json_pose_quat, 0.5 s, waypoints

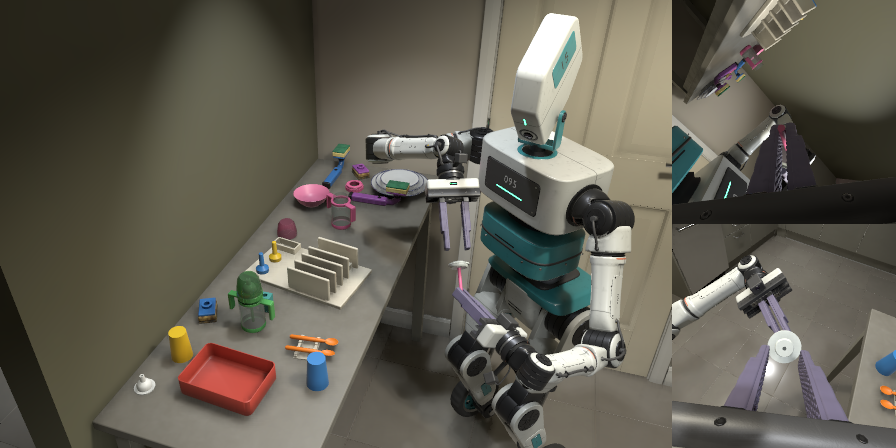R 386 97 286, 33 69 -64, 90 -44 0, 38. L 428 180 206, 1 -100 9, 87 5 50, 7. Base. Camera 1185 1058 1119, -37 -76 -53, -89 45 -2
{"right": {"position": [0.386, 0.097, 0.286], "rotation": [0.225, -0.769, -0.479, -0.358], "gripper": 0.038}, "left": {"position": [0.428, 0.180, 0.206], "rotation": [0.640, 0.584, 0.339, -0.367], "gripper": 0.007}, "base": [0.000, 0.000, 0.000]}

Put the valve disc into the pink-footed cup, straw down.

{"right": {"position": [0.398, 0.121, 0.263], "rotation": [0.225, -0.770, -0.478, -0.358]}, "left": {"position": [0.428, 0.179, 0.206], "rotation": [0.639, 0.584, 0.340, -0.369], "gripper": 0.000}}
